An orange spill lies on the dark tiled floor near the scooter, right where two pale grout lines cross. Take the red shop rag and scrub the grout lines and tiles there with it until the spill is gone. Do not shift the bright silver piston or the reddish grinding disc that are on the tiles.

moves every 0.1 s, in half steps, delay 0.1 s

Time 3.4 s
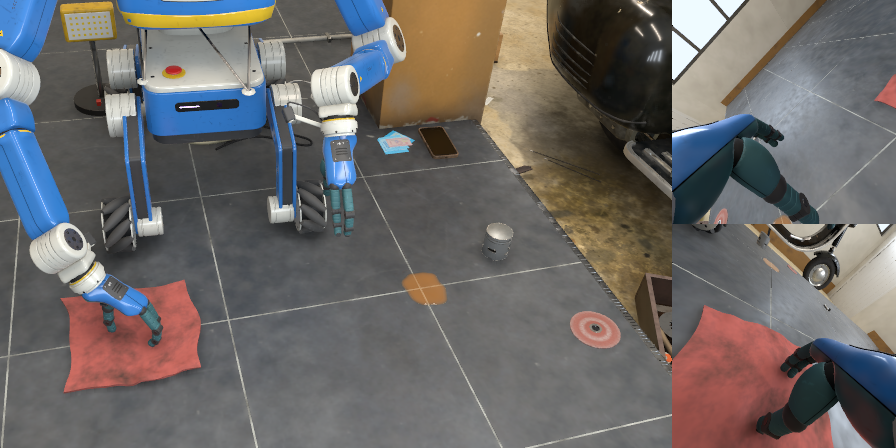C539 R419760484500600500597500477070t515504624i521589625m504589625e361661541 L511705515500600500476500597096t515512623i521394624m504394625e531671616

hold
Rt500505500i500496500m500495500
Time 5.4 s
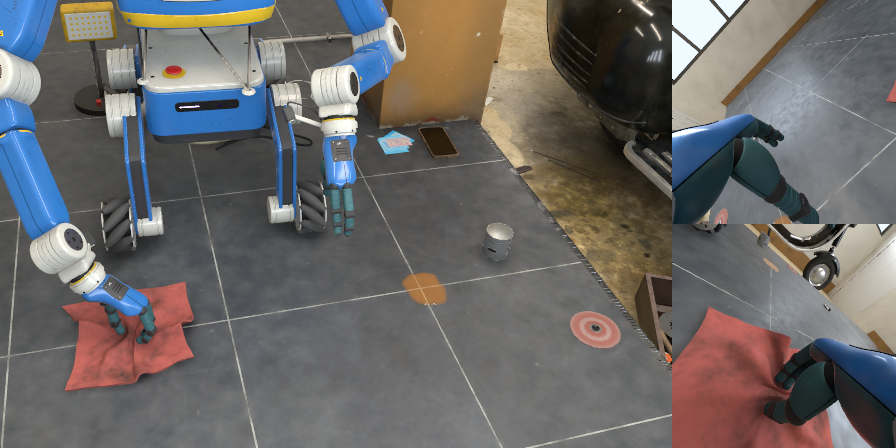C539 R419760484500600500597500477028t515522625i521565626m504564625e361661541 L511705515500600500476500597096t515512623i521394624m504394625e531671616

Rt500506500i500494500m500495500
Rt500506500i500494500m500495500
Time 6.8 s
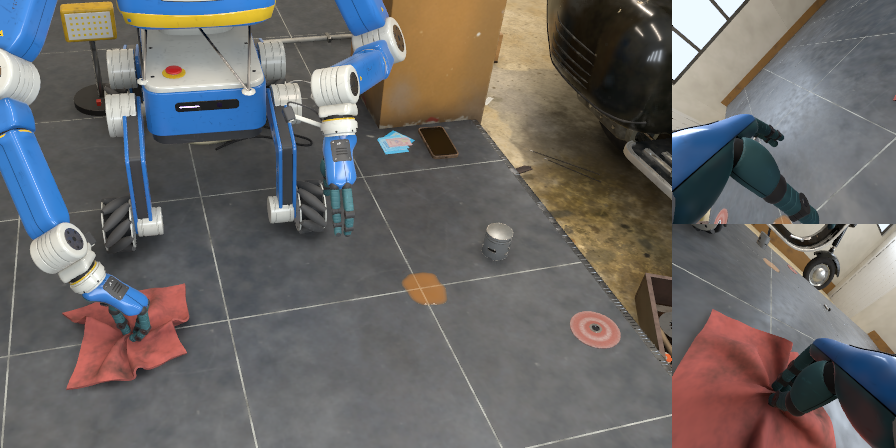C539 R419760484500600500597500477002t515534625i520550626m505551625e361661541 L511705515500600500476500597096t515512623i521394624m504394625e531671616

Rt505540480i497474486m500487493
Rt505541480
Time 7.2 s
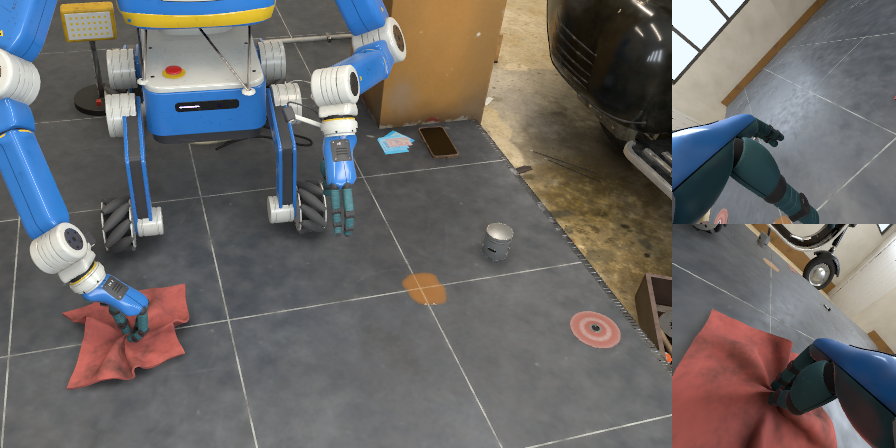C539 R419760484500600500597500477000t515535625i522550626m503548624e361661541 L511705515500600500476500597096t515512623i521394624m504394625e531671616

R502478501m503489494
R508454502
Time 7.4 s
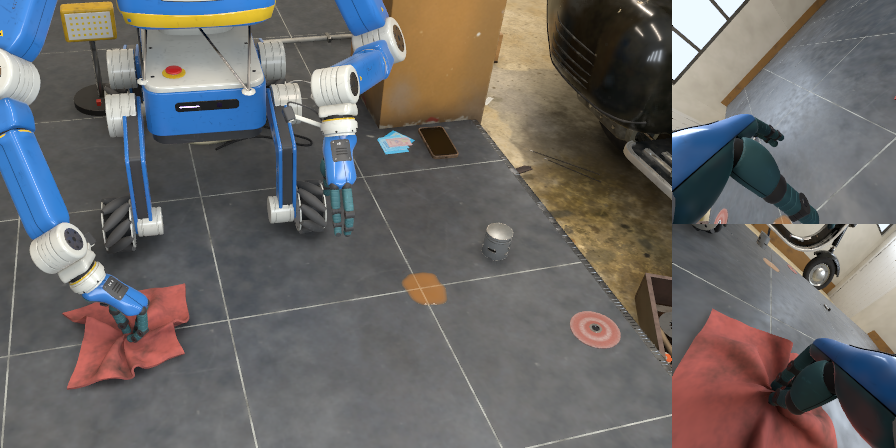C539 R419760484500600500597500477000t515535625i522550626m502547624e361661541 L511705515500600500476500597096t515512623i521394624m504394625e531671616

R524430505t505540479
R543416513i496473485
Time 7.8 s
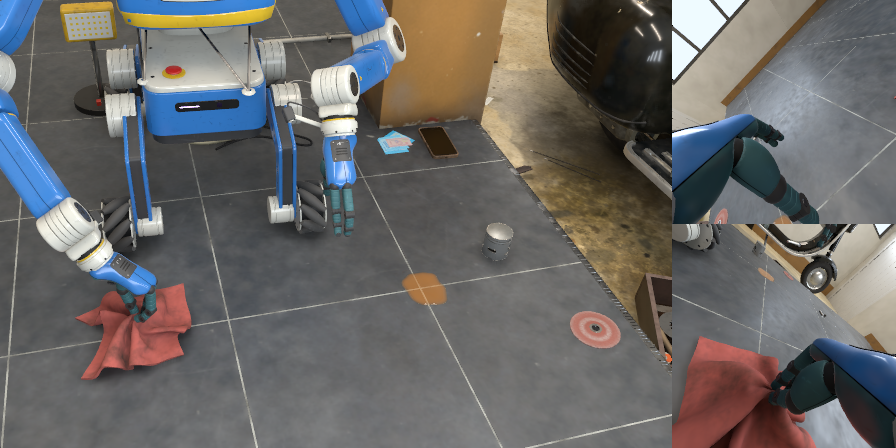C539 R425745486500600500597500477000t515535625i522551626m503546624e352655538 L511705515500600500476500597096t515512623i521394624m504394625e531671616

R580430520
R584438524
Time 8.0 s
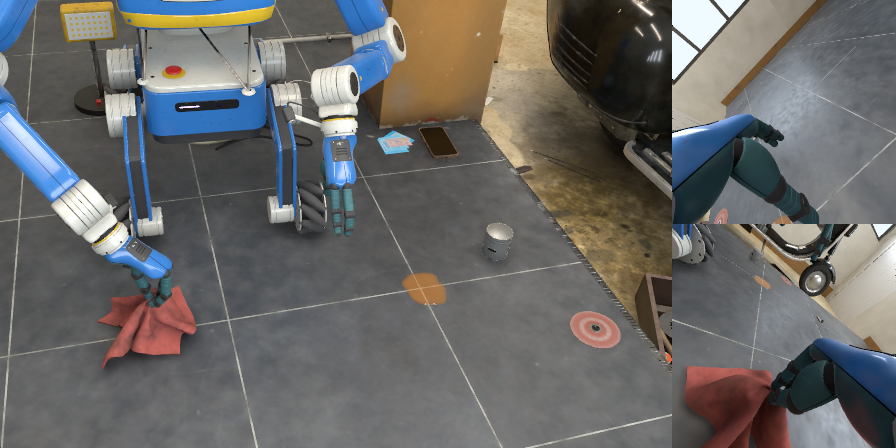C539 R433738488500600500597500477000t515535625i522551626m503546624e351652536 L511705515500600500476500597096t515512623i521394624m504394625e531671616

R590444525
R592448526
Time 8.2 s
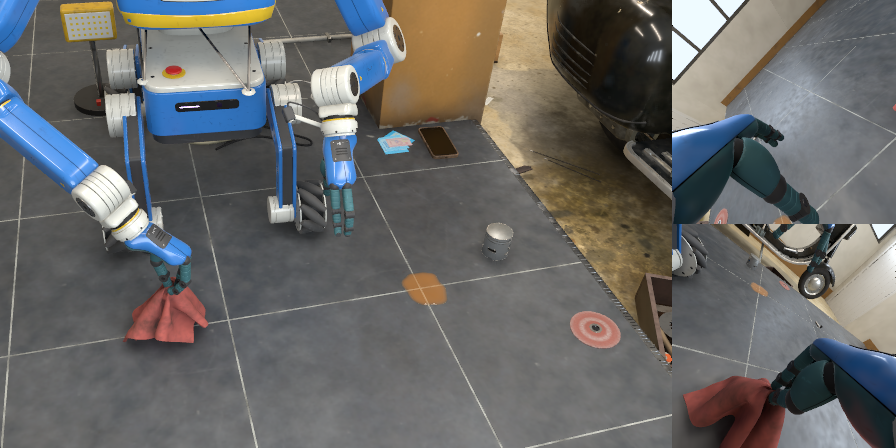C539 R442732491500600500597500477000t515535625i522551626m503546624e353651534 L511705515500600500476500597096t515512623i521394624m504394625e531671616

R592454526
R595454525
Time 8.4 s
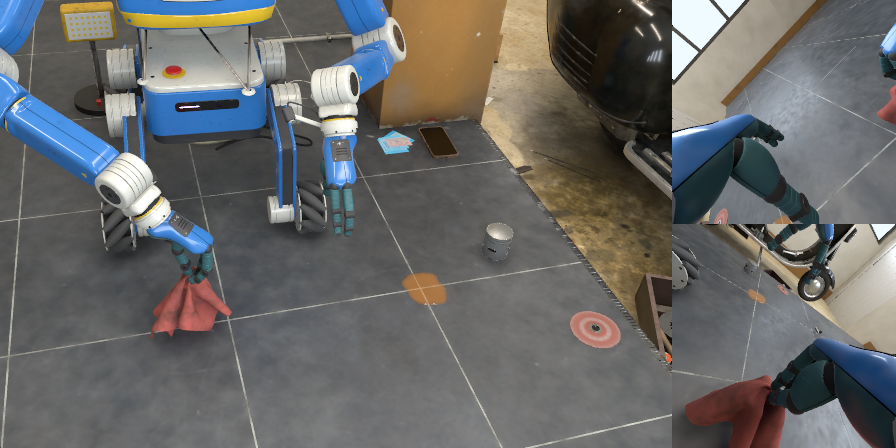C539 R451727493500600500597500477000t515535625i522551626m503546624e357651532 L511705515500600500476500597096t515512623i521394624m504394625e531671616

R595460525
R595462525
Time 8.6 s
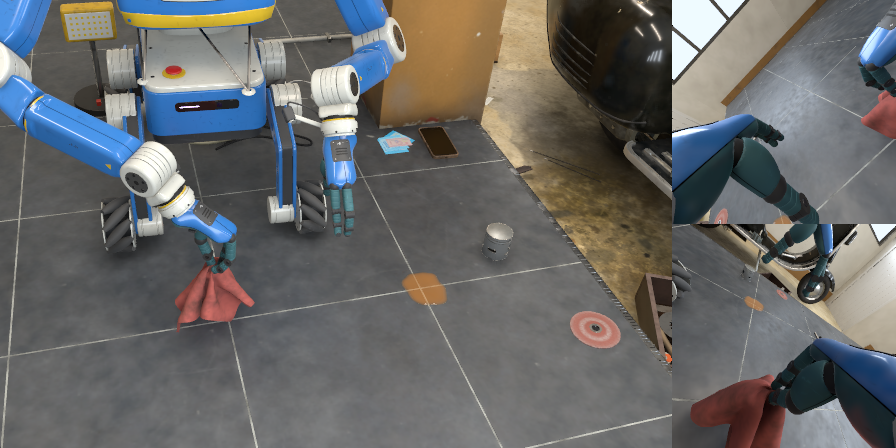C539 R461723496500600500597500477000t515536625i522551626m503546624e363652530 L511705515500600500476500597096t515512623i521394624m504394625e531671616

R597464529e573502485
R598464527
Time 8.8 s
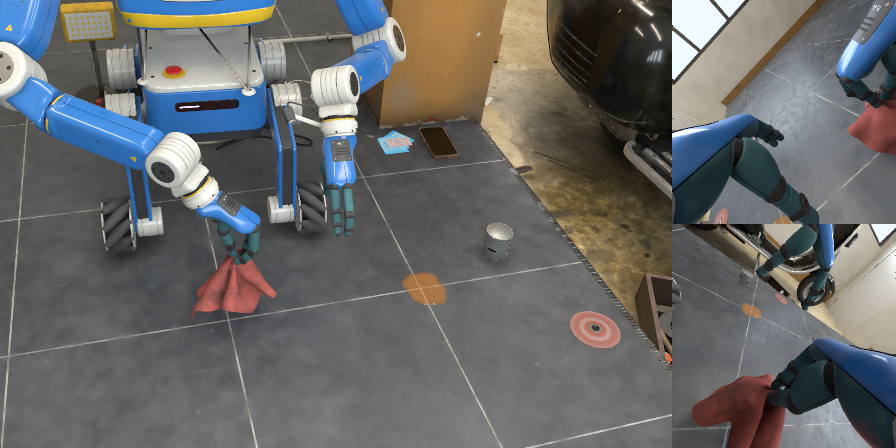C539 R472719499500600500597500477000t515536625i522551626m503546624e370653529 L511705515500600500476500597096t515512623i521394624m504394625e531671616

R597468526
R594470527
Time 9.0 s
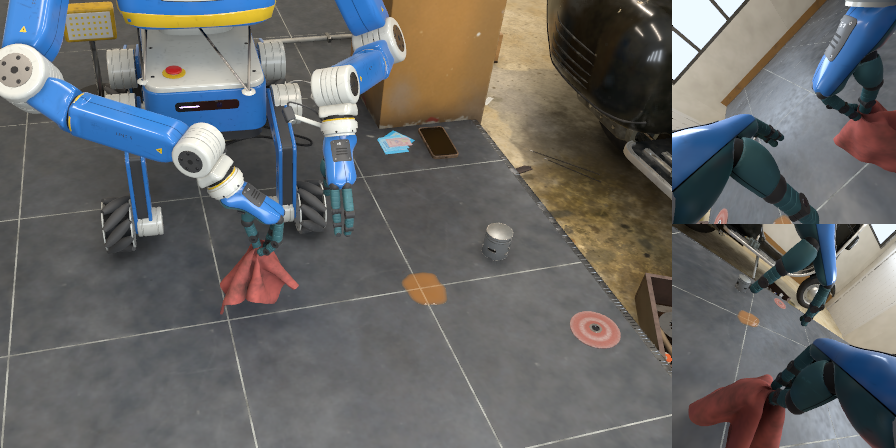C539 R482716501500600500597500477000t515536625i522551626m503546624e378653528 L511705515500600500476500597096t515512623i521394624m504394625e531671616

R578474524
R556480517
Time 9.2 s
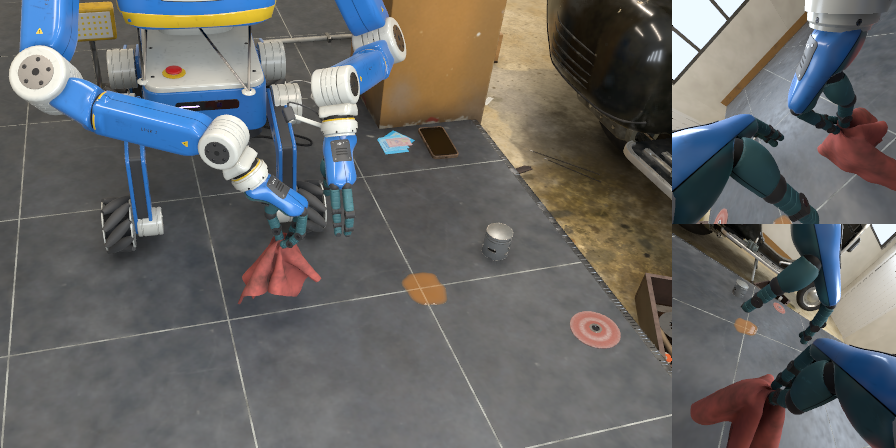C539 R491713504500600501597500477000t515536625i522551626m503546624e386653527 L511705515500600500476500597096t515512623i521394624m504394625e531671616

R531488509
hold
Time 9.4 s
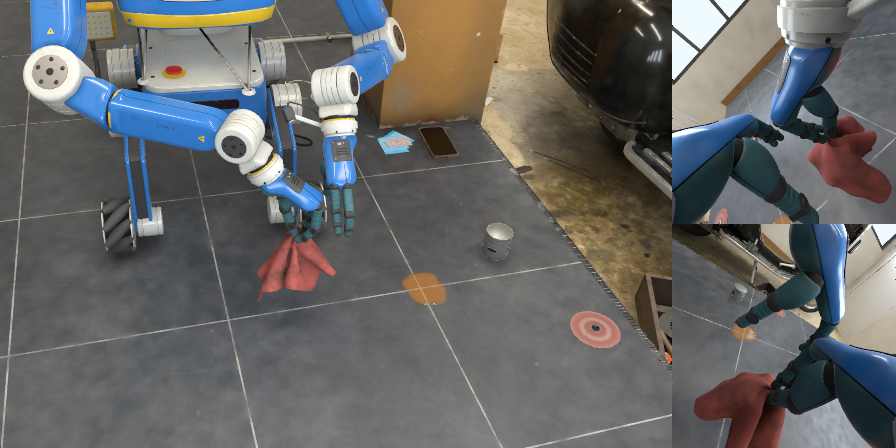C539 R497712506500600500597500477000t515536625i522551626m503546624e392653527 L511705515500600500476500597096t515512623i521394624m504394625e531671616

hold
hold
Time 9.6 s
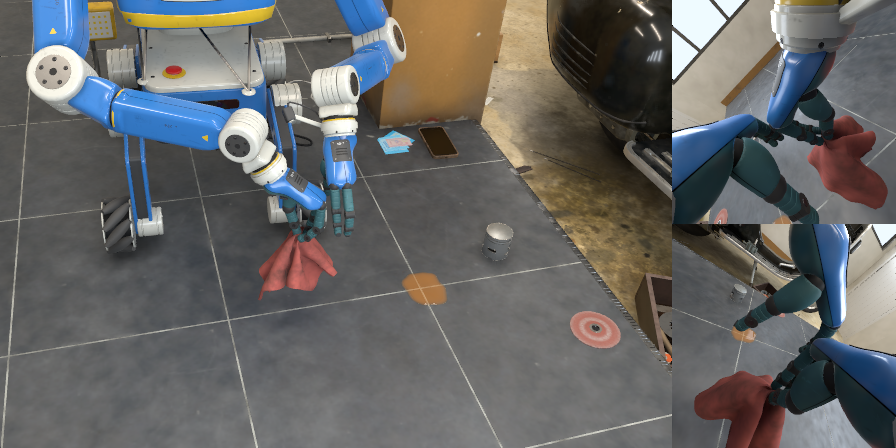C539 R497712506500600500597500477000t515536625i522551626m503546624e393653528 L511705515500600500476500597096t515512623i521394624m504394625e531671616

hold
hold
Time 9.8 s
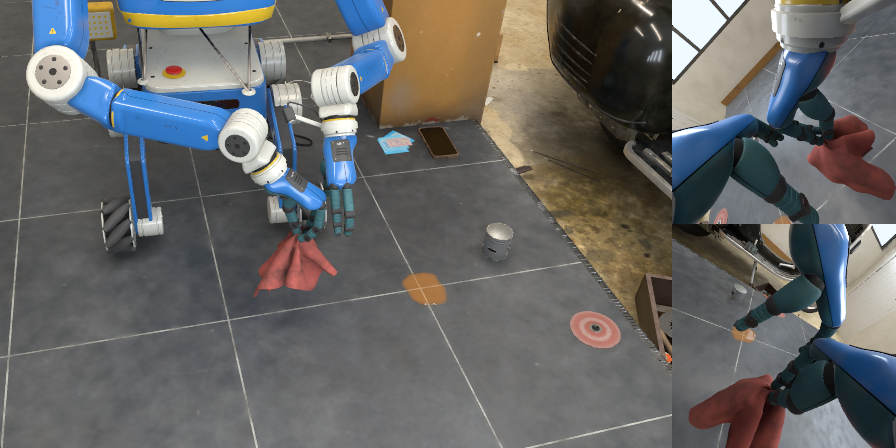C539 R497712506500600500597500477000t515536625i522551626m503546624e393653528 L511705515500600500476500597096t515512623i521394624m504394625e531671616

R498494499
hold
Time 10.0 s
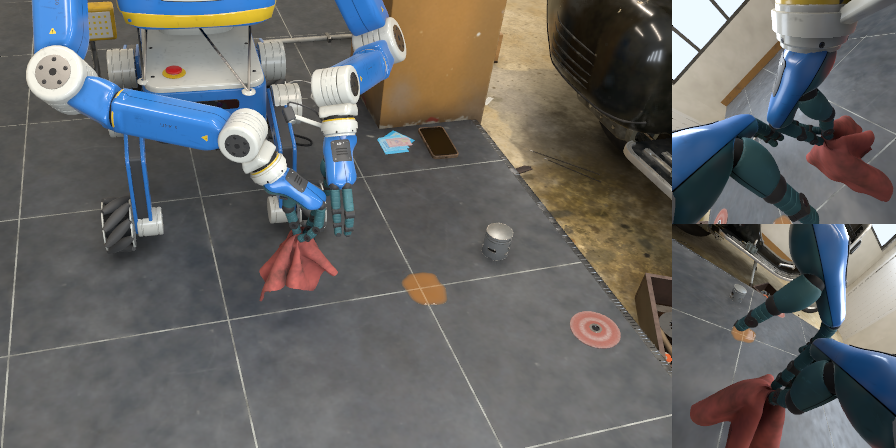C539 R497712506500600500597500477000t515536625i522551626m503546624e393653528 L511705515500600500476500597096t515512623i521394624m504394625e531671616

hold
hold
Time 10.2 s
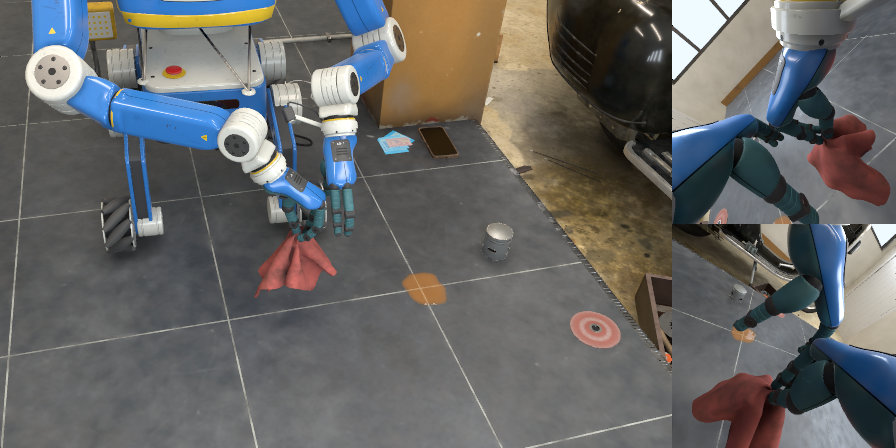C539 R497711506500600500597500477000t515536625i522551626m503546624e393653527 L511705515500600500476500597096t515512623i521394624m504394625e531671616

hold
hold
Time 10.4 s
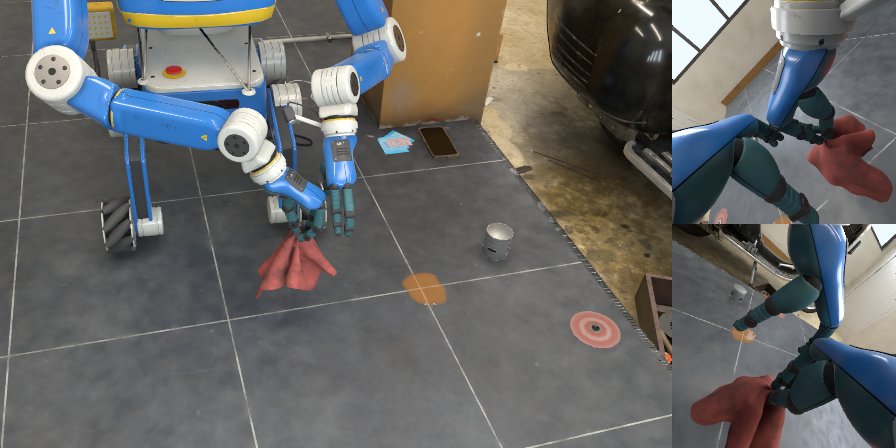C539 R497711506500600500597500477000t515536625i522551626m503546624e393653527 L511705515500600500476500597096t515512623i521394624m504394625e531671616

hold
hold
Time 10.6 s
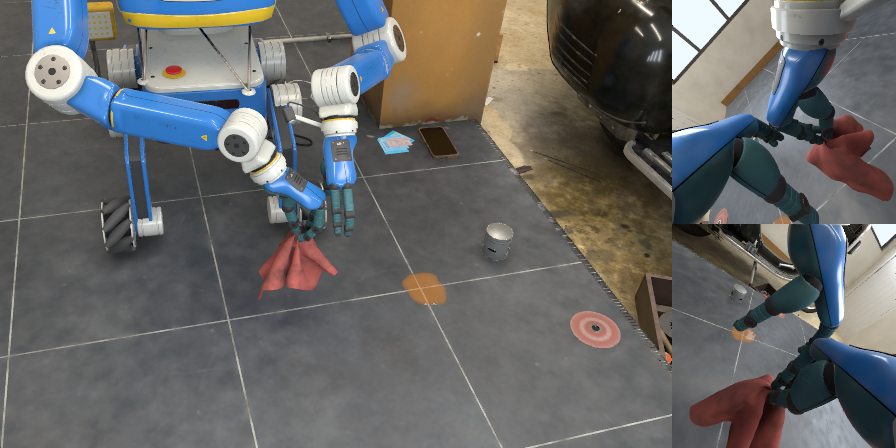C539 R497711506500600500597500477000t515536625i522551626m503546624e393653527 L511705515500600500476500597096t515512623i521394624m504394625e531671616

hold
hold
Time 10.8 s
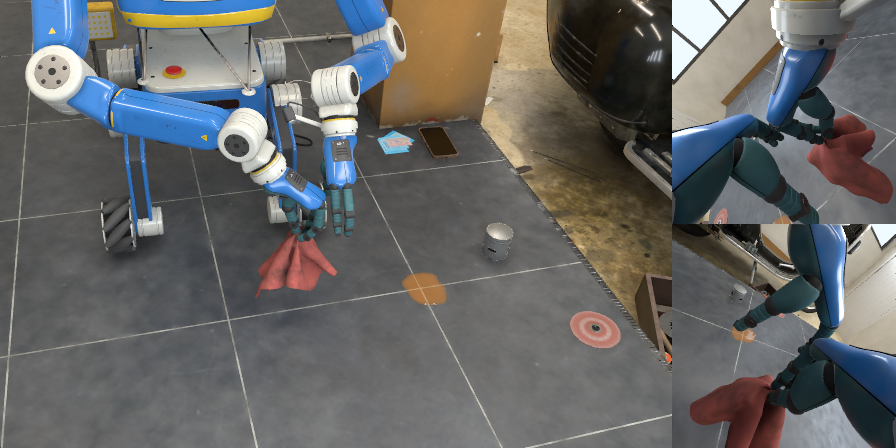C539 R497711506500600500597500477000t515536625i522551626m503546624e393653527 L511705515500600500476500597096t515512623i521394624m504394625e531671616

B501500503
B502499509
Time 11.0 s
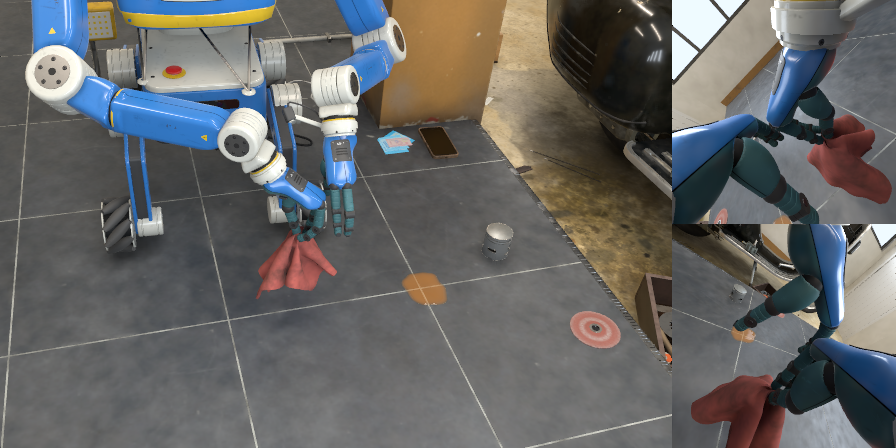C539 R497711506500600500597500477000t515536625i522551626m503546624e393653527 L511705515500600500476500597096t515512623i521394624m504394625e531671616

B504498519
B507497529
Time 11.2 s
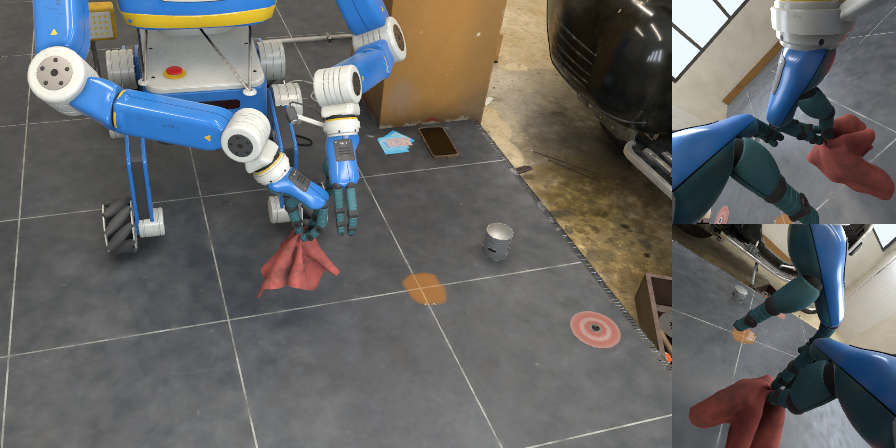C539 R499711506500600500598500479000t515536625i522551626m503546624e394653527 L513705515500600500475500597096t515512623i521394624m504394625e531671617

B509496538
B511496547
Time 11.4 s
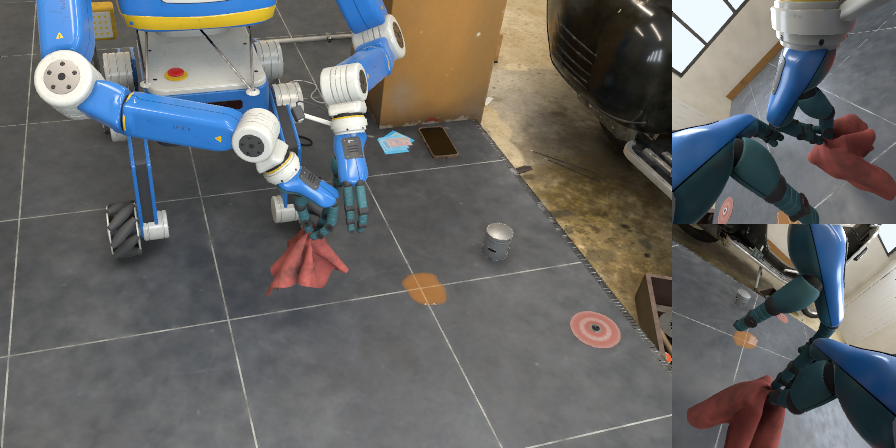C539 R504711508500600500599500483000t516536625i522551626m503546624e398653524 L517705518500600500470500595096t515512623i521394624m504394625e531671620

B513495555
B515494562
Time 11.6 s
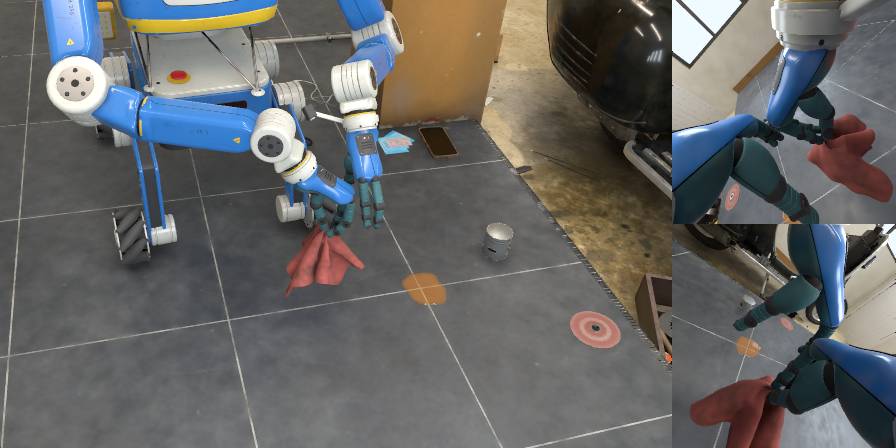C539 R512711511500600500600500491000t516536625i522551626m503546624e404653519 L524705521500600500463500593096t515512623i521394624m504394625e531671624

B516494569
B517494574
